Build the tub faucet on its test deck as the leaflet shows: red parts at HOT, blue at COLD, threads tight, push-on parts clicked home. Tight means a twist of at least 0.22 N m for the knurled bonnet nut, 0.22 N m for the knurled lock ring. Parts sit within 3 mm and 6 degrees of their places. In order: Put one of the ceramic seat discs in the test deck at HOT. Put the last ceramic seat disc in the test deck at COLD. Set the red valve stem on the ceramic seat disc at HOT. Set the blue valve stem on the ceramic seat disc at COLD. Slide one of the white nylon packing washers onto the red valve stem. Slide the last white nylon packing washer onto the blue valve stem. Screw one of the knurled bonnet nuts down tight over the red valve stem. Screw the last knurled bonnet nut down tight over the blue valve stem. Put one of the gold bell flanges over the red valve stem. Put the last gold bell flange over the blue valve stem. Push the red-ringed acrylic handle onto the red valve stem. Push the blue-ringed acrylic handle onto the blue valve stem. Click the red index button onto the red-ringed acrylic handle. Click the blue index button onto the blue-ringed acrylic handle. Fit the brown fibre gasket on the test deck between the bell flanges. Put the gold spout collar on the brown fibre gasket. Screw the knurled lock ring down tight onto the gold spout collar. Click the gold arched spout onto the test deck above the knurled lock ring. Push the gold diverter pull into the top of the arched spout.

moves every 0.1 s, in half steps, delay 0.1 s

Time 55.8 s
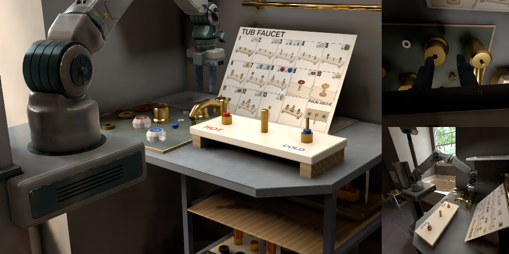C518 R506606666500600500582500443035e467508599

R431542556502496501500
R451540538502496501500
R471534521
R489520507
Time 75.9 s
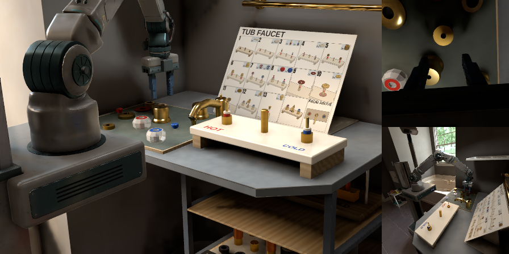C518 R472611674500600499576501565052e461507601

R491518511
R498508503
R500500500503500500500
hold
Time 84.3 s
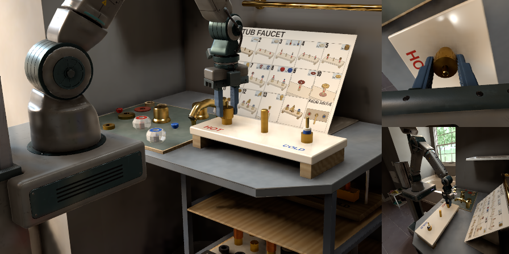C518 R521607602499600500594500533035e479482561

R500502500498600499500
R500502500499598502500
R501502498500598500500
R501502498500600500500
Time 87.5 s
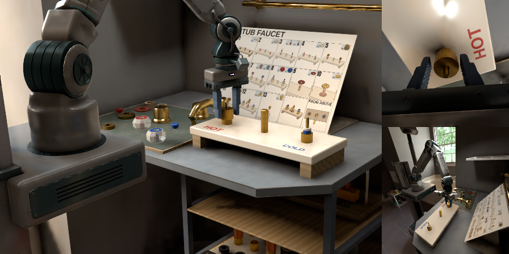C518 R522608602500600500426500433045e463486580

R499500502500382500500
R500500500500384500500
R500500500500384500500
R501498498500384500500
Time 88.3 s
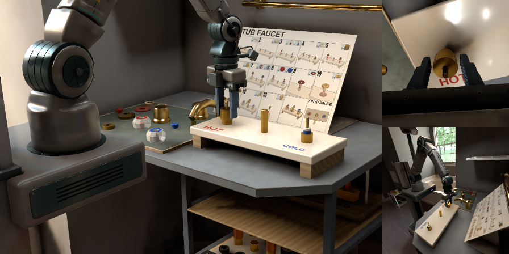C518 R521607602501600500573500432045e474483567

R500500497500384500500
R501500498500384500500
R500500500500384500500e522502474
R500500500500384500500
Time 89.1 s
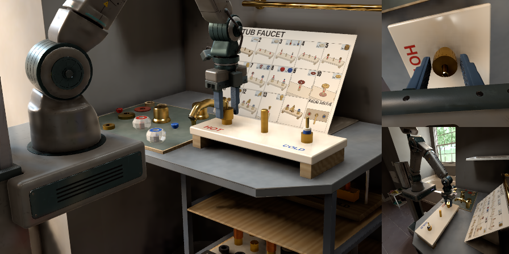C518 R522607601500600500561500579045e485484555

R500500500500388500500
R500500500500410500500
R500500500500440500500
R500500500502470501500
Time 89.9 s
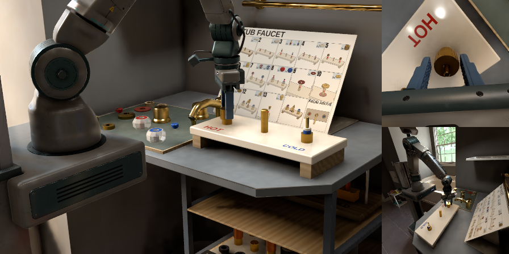C518 R522607601500600500487500599043e490485549

R500500497498500499466
hold
hold
R500500497
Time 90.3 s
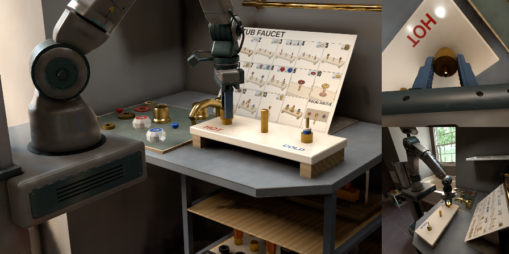C518 R522607602500600500487500599035e490485549

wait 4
R500500497499544502500
R501500496499588502500
R499500494499612502500
R498500496499614502500
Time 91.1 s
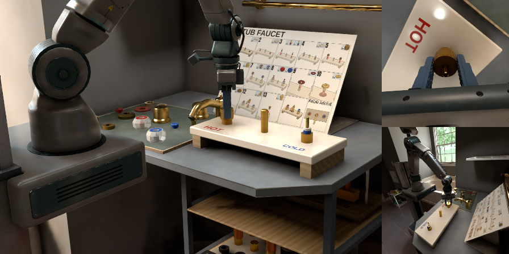C518 R522607602500600501525499597035e487484553

R498500496499614502500
R498500496499614502500
R498500496499614502500
R498500496499614502500
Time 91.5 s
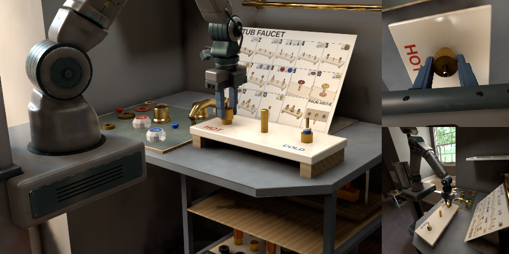C518 R521608601500600501586499550035e481483558

R498500496499612502500
R497500498499612502500
R497500498499614502500
R497500498499614502500e470502535
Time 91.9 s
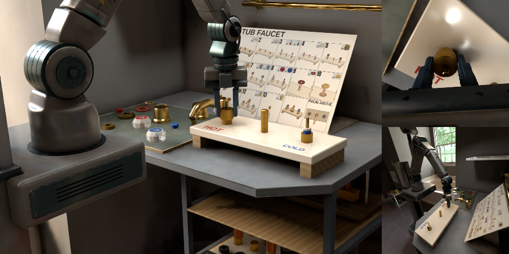C518 R521608601501600500597499475035e476482564

R497500498500614503500
R496500499500614503500
R496500499500614503500
R494500501500612503500
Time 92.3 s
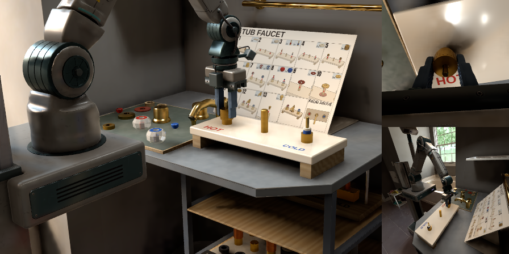C518 R521608601501600500550499413035e470483571

R496500502500612503500
R496500502502614501500
R496500502502614501500
R496500502502612501500
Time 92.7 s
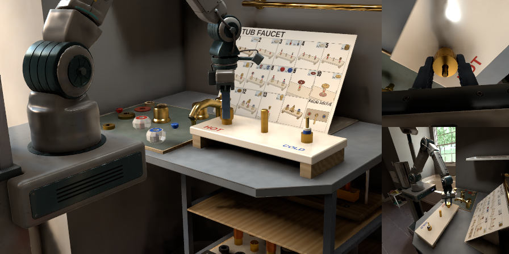C518 R521608602500600500473500404035e465485577

R496500502502612501500
R498500503500614500500
R498500503500614500500
R498500503500614500500e469520540
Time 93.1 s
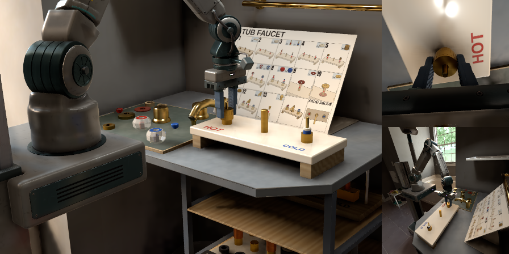C518 R521608602500600500413500451035e460487584

R499500502500612500500
R499500502500606500500
R498500503500570500500
hold
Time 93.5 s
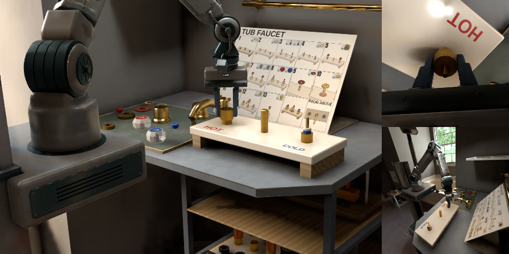C518 R521608602500600500403500524035e455491590

R496500502
hold
R500500500
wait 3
R499500502500500500511
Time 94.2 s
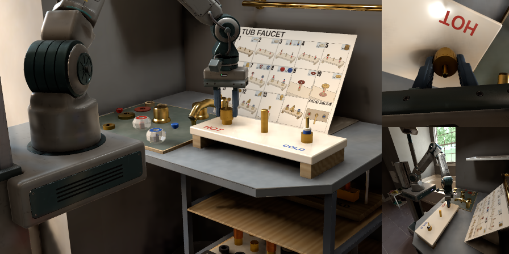C518 R521608602500600500404500528035e455491590

hold
R500500500500498500500
R500500500500464500500
R497500500500418500500
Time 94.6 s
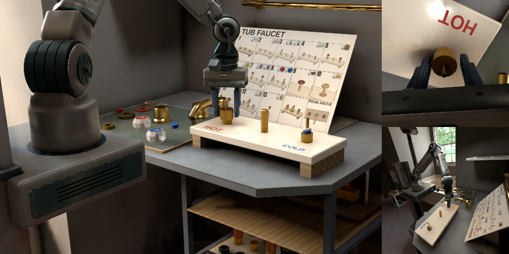C518 R521608602500600500404500526046e456491590

R497500500500390500500
R498500499500384500500
R501500498500384500500
R501498498500382500500
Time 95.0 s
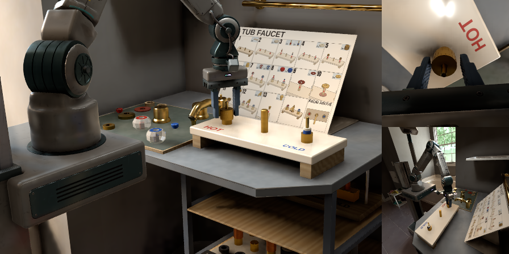C518 R521608602500600500412500453046e461487583

R500498500500382500500
R500500500500384500500
R500500500502384501500
R501500498502384501500
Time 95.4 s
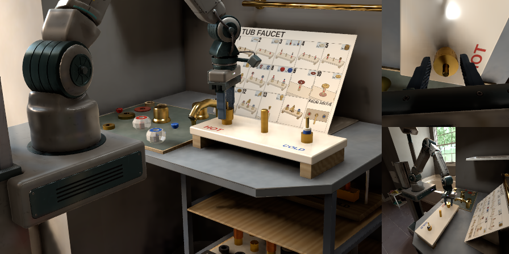C518 R521608602500600500475500403046e467484576

R501498498500384500500
R500500500500384500500
R500500500500382500500
R501500498500382500500
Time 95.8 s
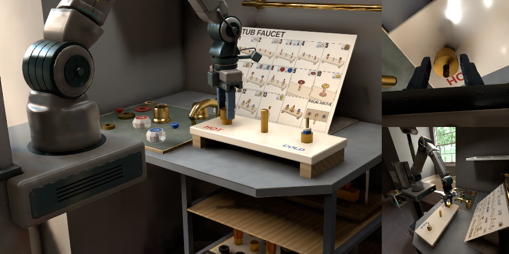C518 R521608602500600500554500416046e473483569

R498500499500384500500
R500500500500384500500
R500500500500384500500
R501498498500384500500
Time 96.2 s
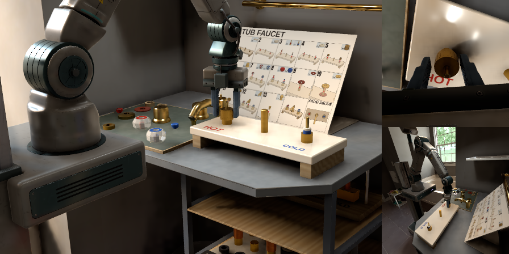C518 R521608602500600500599500483046e478483563

R500500500500384500500
R500500500502384501500
R500500500502384501500
R500500497500382500500
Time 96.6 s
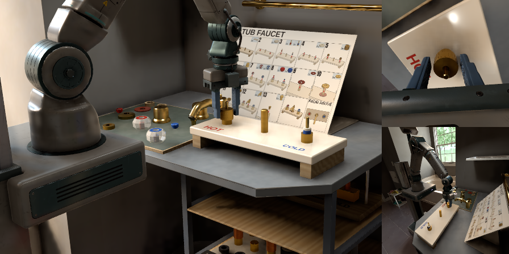C518 R521608602500600500579500561046e484483556

R498500499501382498500e522506474
R500500500500386500500
R500500500500406500500
R501500498500434500500
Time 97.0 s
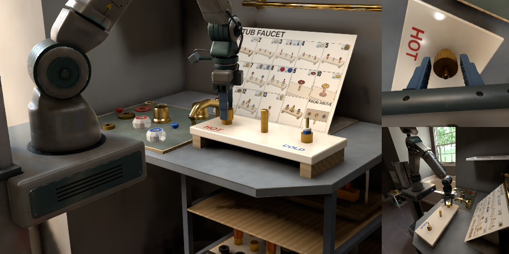C518 R521608602500600500510500599046e489485551

R500500500502464501500
R500500500
R500500500500498500500
R500500500500500500460
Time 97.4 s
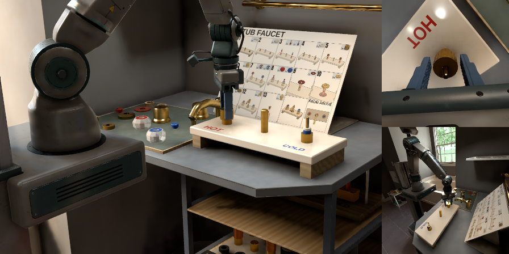C518 R521608602500600500487500599046e490485549

R500500500500500500460
R500500500500500500490
R500500500500500500490
R500500500500500500490
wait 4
R500500500500544500500
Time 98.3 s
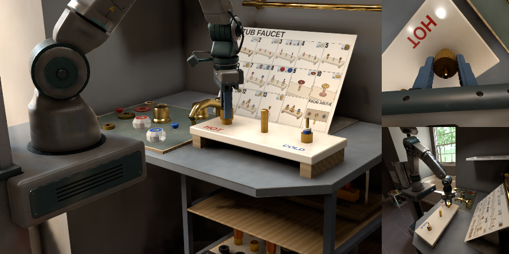C518 R521608602500600500487500599034e490485549

R500500500500588500500
R500500500500612500500
R500500500500612500500
R500500500500612500500
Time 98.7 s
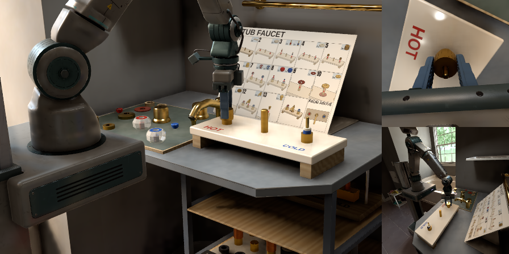C518 R521608602500600500544500590034e486484555

R500500500500612500500
R500500500500612500500
R498500499499610502500
R500500497499610502500
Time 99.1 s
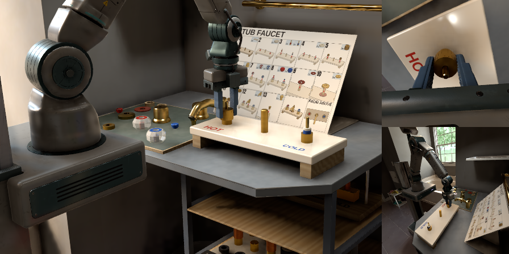C518 R521608602500600501595500532034e480483561

R498500499499612502500
R498500499499612502500
R498500499499612502500
R498500499499612502500
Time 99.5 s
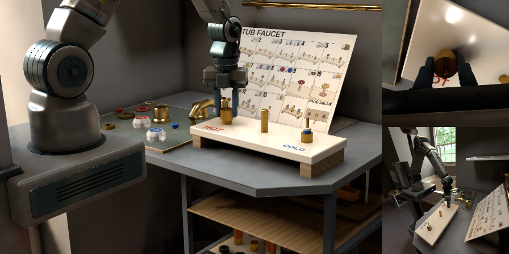C518 R521608602501600500589500455034e475482566

R498500499499612502500
R498500499499610502500
R498500499500610503500
R498500499500612503500
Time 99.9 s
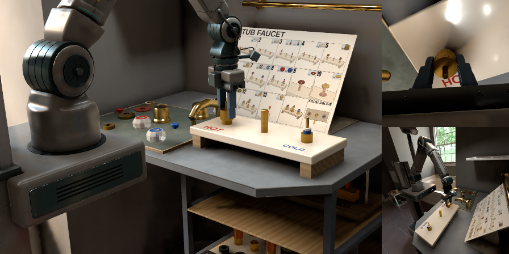C518 R521608602501600500531500405034e470483572

R498500499500612503500e472510536
R498500499500612503500
R497500500500612503500
R497500500502612501500
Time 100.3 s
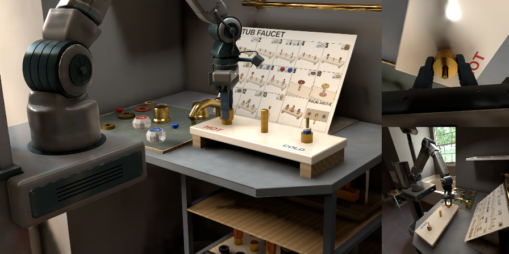C518 R521608601500600500454500411034e464485580

R497500500500610500500
R497500500500610500500
R497502500500612500500
R499502502500612500500
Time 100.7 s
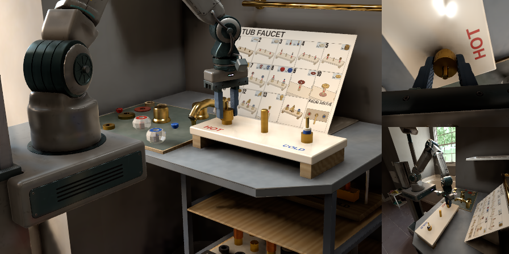C518 R521608601500600500405500470034e459488586

R499502502502604501500
R499500502500568500500
hold
hold
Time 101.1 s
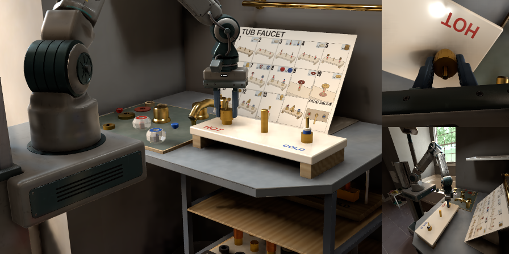C518 R521608601500600500404500529034e455491590

hold
R499500502500498500511
hold
hold
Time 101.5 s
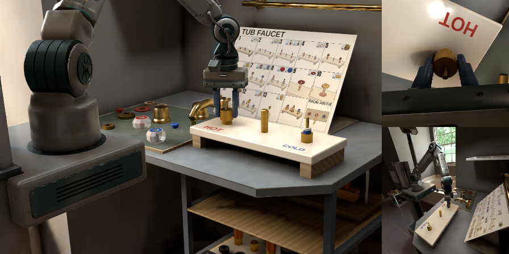C518 R521608602500600500404500529045e455491590

R501500498
R501500498500476500500
R501500498500432500500
R501500498500398500500
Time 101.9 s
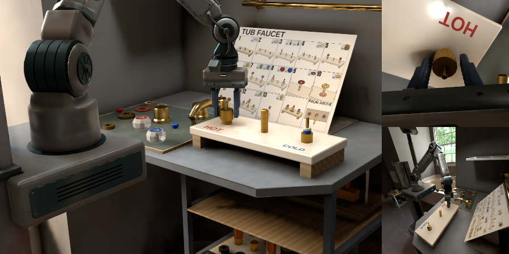C518 R521608602500600500402501518045e457490588

R500500500500384500500
R500500500500382500500
R500500500500382500500
R500498500500384500500
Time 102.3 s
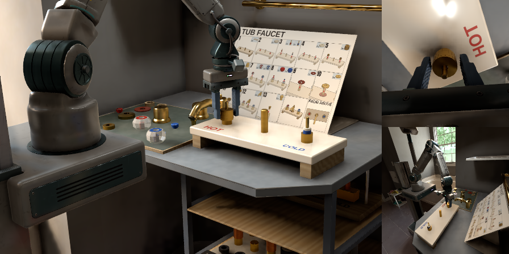C518 R521608601501600500420500441045e463486581

R500498500500384500500
R500500500500384500500
R500500500500382500500
R500500500500382500500
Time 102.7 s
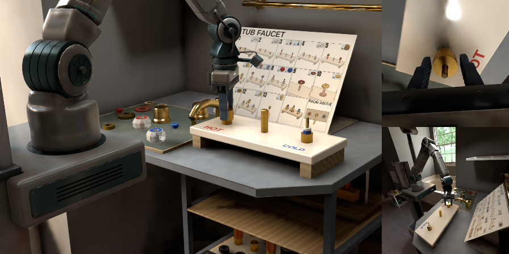C518 R521608601500600500489500401045e469484574

R500498500500384500500
R500500500500384500500
R500500500500384500500
R500500500500384500500
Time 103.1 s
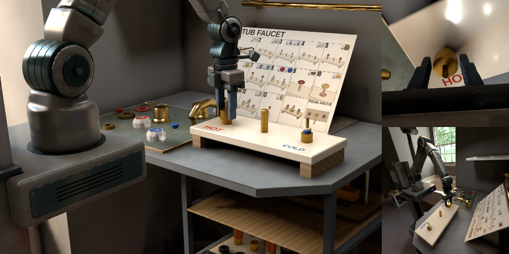C518 R521608602500600500566500425045e474483568

R500500500500384500500
R501500498500384500500
R501500498500384500500e521502473
R500500500500382500500
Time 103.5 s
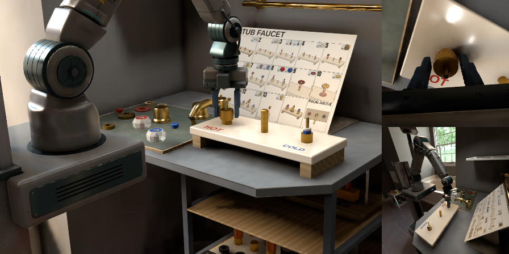C518 R521608601500600500600500497045e480483562

R499500502500382500500
R500500500500384500500
R500500497500384500500
R498500499500384500500
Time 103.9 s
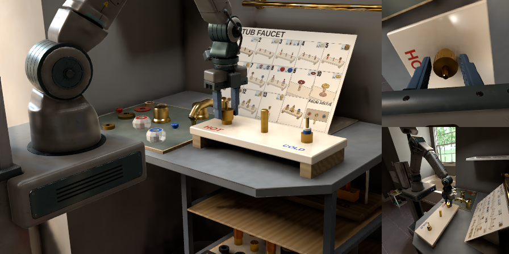C518 R521608602500600500569500572045e485484556

R500500500500384500500
R502500501502398501500
R500500500502424501500
R498500499500454500500
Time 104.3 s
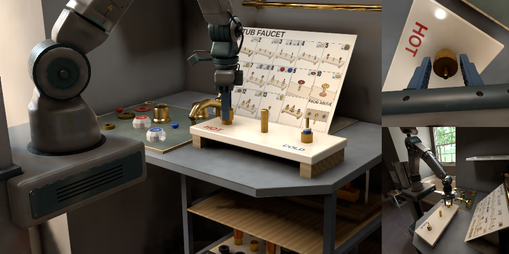C518 R521608602500600500501500600045e490486550

hold
hold
hold
R500500500500500500460
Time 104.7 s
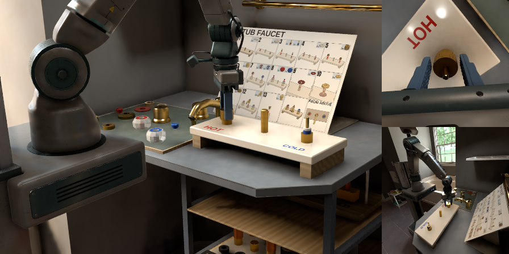C518 R521608601500600500487500599045e490486549

R500500500500500500460
R500500500500500500460
hold
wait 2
R500500500500546500500
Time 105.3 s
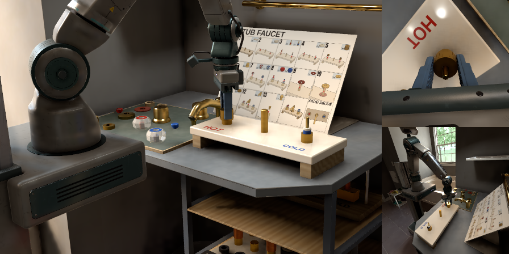C518 R521608602500600500487500599034e490486549

R500500500500592500500
R500500500500616500500
R500500500500618500500
R501500498500618500500
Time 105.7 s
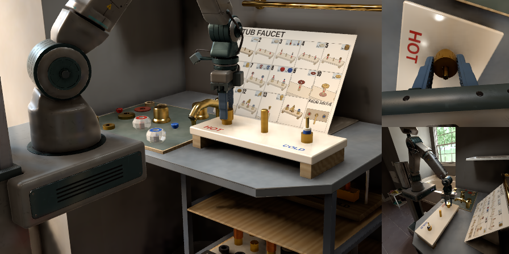C518 R521608602500600500556500583034e485484555

R501500498500616500500
R501500498498616499500
R501500498498616499500
R501500498499618502500
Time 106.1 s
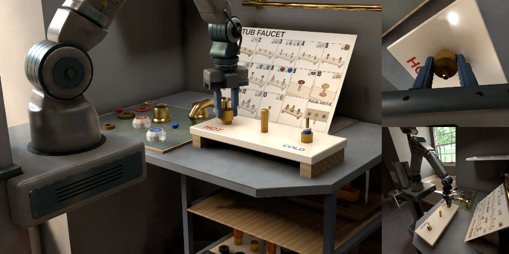C518 R521608602500600500599500516034e480483561

R501500498499618502500
R501500498499616502500
R501500498499616502500
R500500497499616502500e471502538
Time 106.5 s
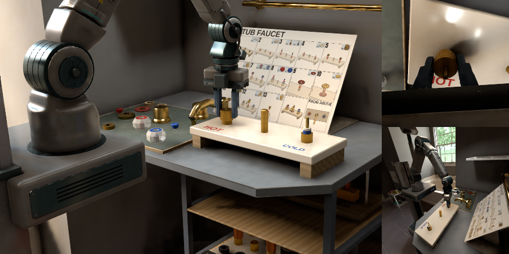C518 R521608602500600500578500438034e475483567

R500500497500616500500
R500500497500618500500
R500500497499618502500
R500500497499616502500
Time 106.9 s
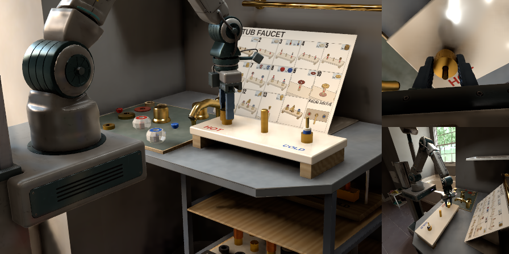C518 R521608602500600500507500400034e469484574

R500500497499616502500
R500500497500616500500
R498500499497618500500
R498500499499618502500
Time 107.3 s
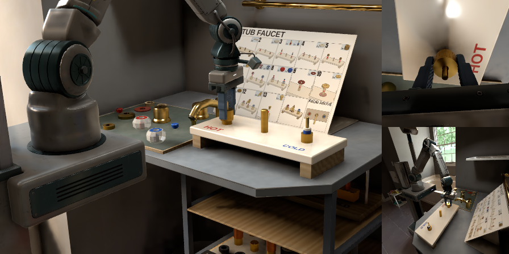C518 R521608601500600500431500427034e464486581

R500500500499616502500
R500500500499616502500
R500500500499616502500
R500500500499616502500
